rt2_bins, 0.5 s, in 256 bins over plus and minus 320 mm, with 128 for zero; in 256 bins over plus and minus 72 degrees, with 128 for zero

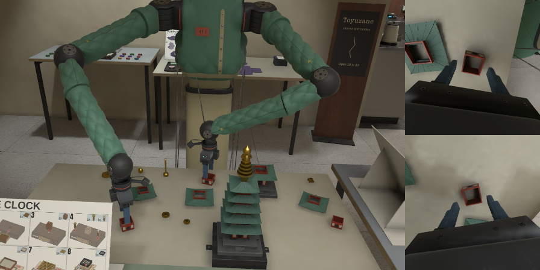R 824 -305 65, 0 0 -100, 90 44 0, 64. L 497 4 59, 0 0 -100, -95 31 0, 70. Base. Camera 1816 -12 889, -90 -1 -44, -3 100 3

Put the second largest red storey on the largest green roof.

0 128 128 126 128 128 128 107 128 128 128 128 128 128 94 128 128 128
